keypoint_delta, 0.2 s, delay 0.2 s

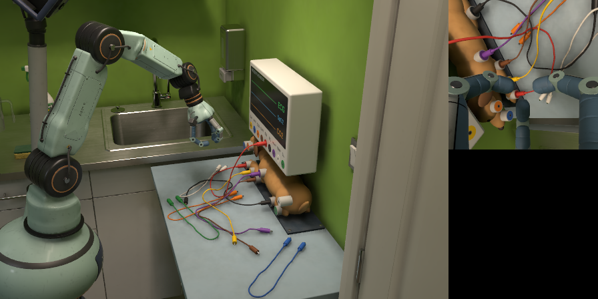R -42 705 1546, 38 92 -10, -67 35 65, 25, tips 0 -20 133, 18 11 132, -18 10 132. Camera 887, 0 43 90, 100 1 0

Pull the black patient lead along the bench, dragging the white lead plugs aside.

R493539469436522483464506517t500500500i500500500m500501500
